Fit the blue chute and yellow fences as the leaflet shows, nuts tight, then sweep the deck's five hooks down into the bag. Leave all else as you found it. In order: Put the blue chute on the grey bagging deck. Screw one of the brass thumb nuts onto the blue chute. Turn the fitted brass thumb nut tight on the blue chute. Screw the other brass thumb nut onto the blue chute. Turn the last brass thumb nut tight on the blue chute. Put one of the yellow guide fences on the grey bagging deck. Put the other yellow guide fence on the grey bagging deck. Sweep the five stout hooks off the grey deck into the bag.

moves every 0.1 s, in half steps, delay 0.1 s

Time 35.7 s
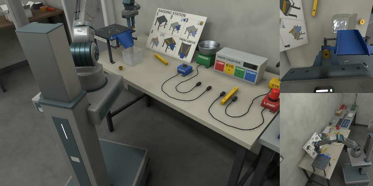C536 R475628612501600500424501435024e433537540

R501502496500614503500
R501502496499614502500
R501502496499614502500
R501502496500614503500
R501502496500614503500e470520518
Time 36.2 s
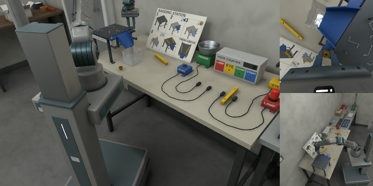C536 R475628612501600500406501533024e426540543

R501502496500614503500
R500502497500614503500
R500502497500614503500
R500502497500614503500e474524516
R500504497502614501500
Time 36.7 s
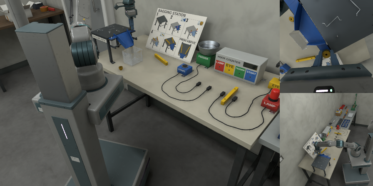C536 R475628612501600500481500598024e419545547

R500504497502614501500
R500504497502614501500
R500502497502614501500e474530516
R500502497502614501500
R500500497502614501500
